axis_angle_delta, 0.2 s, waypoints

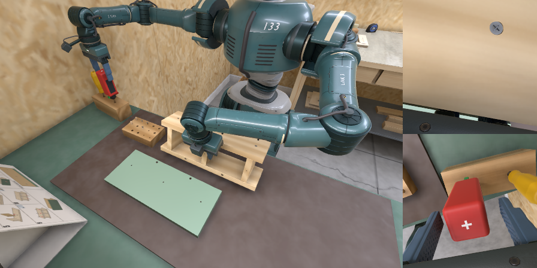R 409 -487 1057, 0 -1 -100, 4 -100 1, 70. L 405 41 934, -27 -5 -96, -17 99 0, 18. Base. Camera 735 294 1429, -55 -46 -70, -62 78 -2

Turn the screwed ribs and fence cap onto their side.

right position: 0.2 0.8 3.5; rotation: 0.01 0.02 -1.00 4.3; gripper: 3.0
left position: -0.3 -0.1 2.3; rotation: 0.15 -0.99 0.00 12.9; gripper: 0.0
base: 0.0 0.0 0.0
